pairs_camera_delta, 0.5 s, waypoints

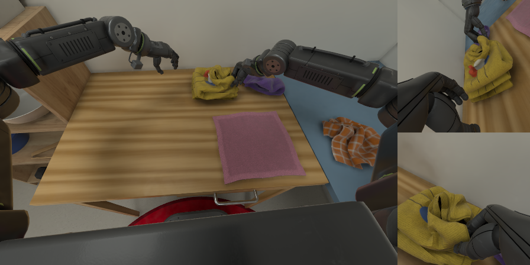R 131 -193 604, -38 54 75, -14 -84 53, 0, tips 12 33 105, 18 44 106, 4 43 106, -11 38 102, -23 40 92. L -113 -236 570, 4 31 95, -88 45 -11, 40, tips 12 -13 104, 18 -65 106, 4 -66 105, -10 -66 102, -23 -68 92. Base. Head -6 57. Camera 1265, 0 -54 -84

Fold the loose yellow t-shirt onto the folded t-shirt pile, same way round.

R: grip=+19 thumb thumb_x=+1 thumb_y=-9 thumb_z=-1 index index_x=-1 index_y=+11 index_z=-2 middle middle_x=-1 middle_y=+11 middle_z=-2 ring ring_x=+0 ring_y=+16 ring_z=+0 little little_x=+1 little_y=+15 little_z=+0 | L: position x=+0 y=+0 z=+0 grip=+1 thumb thumb_x=+0 thumb_y=+0 thumb_z=+0 index index_x=+0 index_y=+0 index_z=+0 middle middle_x=+0 middle_y=+0 middle_z=+0 ring ring_x=+0 ring_y=+0 ring_z=+0 little little_x=+0 little_y=+0 little_z=+0 | base forward=+0 left=+0 turn_left=+0.0 | head pan=+0.0 tilt=-0.1
